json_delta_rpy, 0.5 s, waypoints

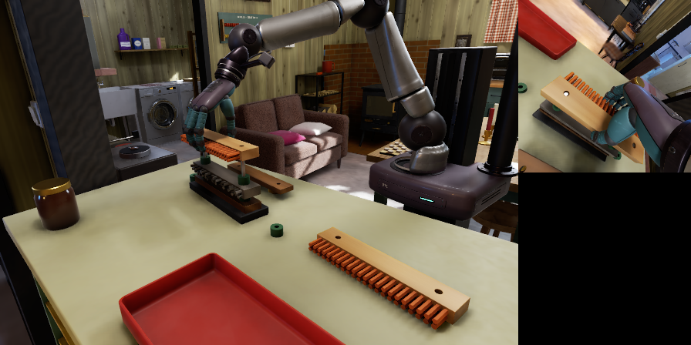R 584 -187 1103, 0 0 -100, 99 10 0, 64, tips 16 7 125, 21 86 126, 4 85 125, -12 83 122, -27 83 109. Base. Camera 916 449 1294, -54 -77 -35, -81 59 -4

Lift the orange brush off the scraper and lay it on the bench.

{"arm": {"position": {"x": -0.3, "y": 1.0, "z": 31.5}, "rotation": {"roll": -0.1, "pitch": 0.0, "yaw": 0.0}, "grip": 0.51, "thumb": {"thumb_x": 0.7, "thumb_y": 28.3, "thumb_z": -3.0}, "index": {"index_x": -0.2, "index_y": -15.1, "index_z": -1.1}, "middle": {"middle_x": 0.0, "middle_y": -8.0, "middle_z": -1.1}, "ring": {"ring_x": 0.5, "ring_y": -4.6, "ring_z": -0.3}, "little": {"little_x": 0.0, "little_y": -0.2, "little_z": 0.0}}, "base": {"forward": 0.1, "left": 0.0, "turn_left": 0.0}}
